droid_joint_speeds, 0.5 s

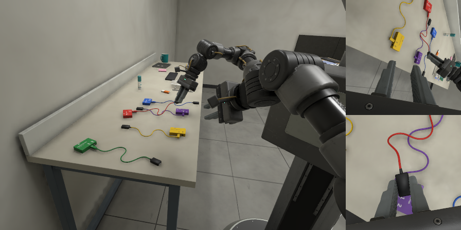R joints 86 138 -73 130 -70 11 -86, 166 -623 83, 46 -6 -88, -12 -99 1, 20. L joints 89 -14 -64 103 -67 -12 1, 323 -273 195, -7 -78 -63, -34 -57 75, 26. Torso joints 629. Camera 755 104 454, -54 -71 -44, -81 59 5

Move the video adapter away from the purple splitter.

[0.12, -0.25, -0.37, 0.17, 0.17, -0.20, -0.17, 0.89, 0.00, 0.00, 0.00, 0.00, 0.00, 0.00, 0.00, 0.76, 0.001]
